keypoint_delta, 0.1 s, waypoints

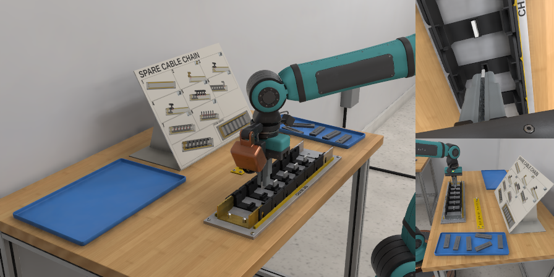R 125 595 1214, 0 100 1, 83 1 -56, 3. Camera 1504, -1 37 93, 100 2 0

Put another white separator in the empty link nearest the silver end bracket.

R500511500504500494496500500
